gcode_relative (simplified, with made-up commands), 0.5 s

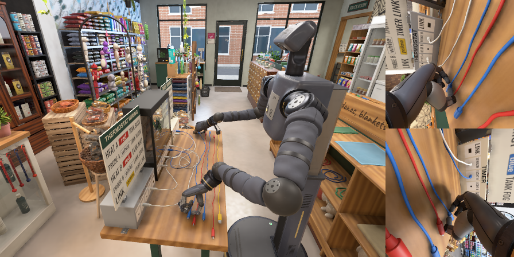R 489 -426 881, 22 -58 -79, 94 34 1, 5, tips 17 32 106, 18 61 107, 6 43 74, -10 41 66, -21 39 59. L 468 337 881, 9 61 -78, -99 14 0, 5, tips 17 -32 106, 18 -62 108, 6 -43 74, -10 -40 66, -21 -39 60. Base. Camera 388 901 1526, 10 -91 -41, -99 -11 0

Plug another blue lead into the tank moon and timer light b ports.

T1 G91 G1 X-0.4 Y0.8 Z8.2 A0.0 B0.0 C0.0 S0.0
T1 M100 (thumb) 0.8 7.0 -5.4
T1 M100 (index) 1.0 -8.1 -5.2
T1 M100 (middle) 0.0 -0.1 -2.2
T1 M100 (ring) 0.0 0.0 -1.4
T1 M100 (little) 0.6 -0.1 -1.6
T2 G91 G1 X0.0 Y-3.1 Z9.8 A0.0 B0.0 C0.0 S0.2
T2 M100 (thumb) 0.3 -3.3 -2.7
T2 M100 (index) 1.4 4.7 -3.2
T2 M100 (middle) 0.0 0.1 -1.1
T2 M100 (ring) 0.0 0.0 -1.1
T2 M100 (little) -0.2 -0.5 -1.0
